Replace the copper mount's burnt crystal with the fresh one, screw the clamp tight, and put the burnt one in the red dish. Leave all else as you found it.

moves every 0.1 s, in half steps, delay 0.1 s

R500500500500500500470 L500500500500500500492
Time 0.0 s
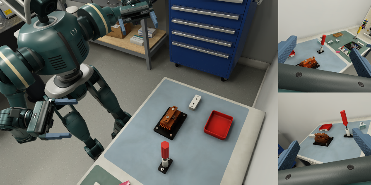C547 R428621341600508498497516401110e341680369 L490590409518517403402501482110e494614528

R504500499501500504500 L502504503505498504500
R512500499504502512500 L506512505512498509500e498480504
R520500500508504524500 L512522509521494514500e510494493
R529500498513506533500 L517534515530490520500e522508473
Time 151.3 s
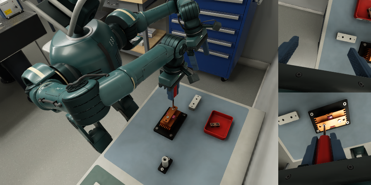C547 R514638368500600500444500417024e459579318 L549636409525595481440500420102e539606492

R500500500501390502500
R500500500501390502500
R500500500501388502500
R500500500500388500500
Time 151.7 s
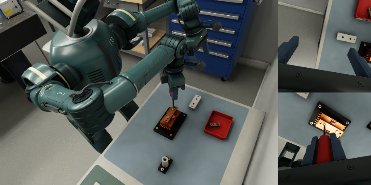C547 R514638368500600500521500402024e460584316 L549636409525595481440500420102e539606492

R501500502501388502500
R500500500501390502500e503514498
R498500501501390502500
R500500500500388500500
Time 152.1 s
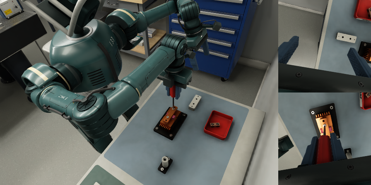C547 R514638368500600500585500447024e461588315 L549636409525595481440500420102e539606492

R500500500501388502500
R500500500501390502500
R500500500501390502500
R500500500501388502500
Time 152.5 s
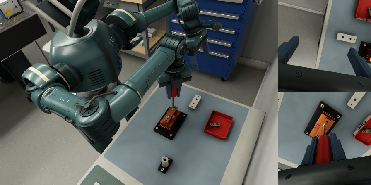C547 R514638368500600500597500525024e462591315 L549636409525595481440500420102e539606492

R500500500500388500500
R501498502500388500500
R498500501501390502500
R500500500501390502500
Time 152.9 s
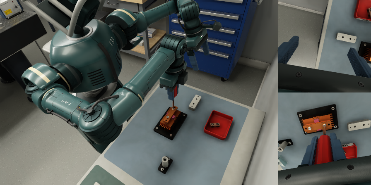C547 R514638368500600500548500588024e463595315 L549636409525595481440500420102e539606492

R500502500500396500500
R500508500500434500500
R500512500500474500500
hold
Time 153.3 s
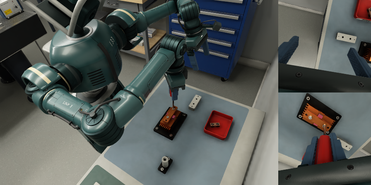C547 R514638368500600500483500599024e463597315 L549636409525595481440500420102e539606492

R500504500
hold
hold
R500504500500546500500
R500504500500592500500e497486500
